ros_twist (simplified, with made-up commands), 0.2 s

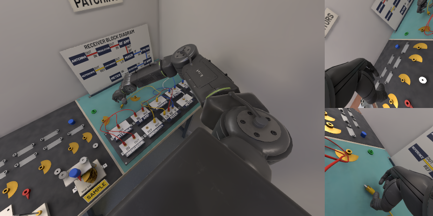R 619 -169 879, 0 0 -100, 85 52 0, 12, tips 14 22 91, 14 57 91, 5 37 62, -8 34 55, -18 33 50. L 497 290 1054, 5 16 -99, -97 26 -1, 12, tips 14 -22 90, 14 -57 92, 5 -36 62, -8 -34 55, -18 -33 49. Base. Head -42 53. Camera 109 -49 1443, 44 -40 -80, -67 -74 0

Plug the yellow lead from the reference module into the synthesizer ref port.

right_twist: {linear: {x: -0.003, y: -0.002, z: -0.004}, angular: {x: 0.00, y: 0.00, z: 0.00}}
right_gripper: {position: 0.012}
right_thumb: {thumb_x: 0.000, thumb_y: 0.000, thumb_z: 0.000}
right_index: {index_x: 0.000, index_y: 0.000, index_z: 0.000}
right_middle: {middle_x: 0.000, middle_y: 0.000, middle_z: 0.000}
right_ring: {ring_x: 0.000, ring_y: 0.000, ring_z: 0.000}
right_little: {little_x: 0.000, little_y: 0.000, little_z: 0.000}
left_twist: {linear: {x: 0.000, y: 0.000, z: 0.000}, angular: {x: 0.00, y: 0.00, z: 0.00}}
left_gripper: {position: 0.013}
left_thumb: {thumb_x: 0.000, thumb_y: 0.000, thumb_z: 0.000}
left_index: {index_x: 0.000, index_y: 0.000, index_z: 0.000}
left_middle: {middle_x: 0.000, middle_y: 0.000, middle_z: 0.000}
left_ring: {ring_x: 0.000, ring_y: 0.000, ring_z: 0.000}
left_little: {little_x: 0.000, little_y: 0.000, little_z: 0.000}
cmd_vel: {linear: {x: 0.000, y: 0.000}, angular: {z: 0.00}}
head: {pan: 0.00, tilt: 0.00}
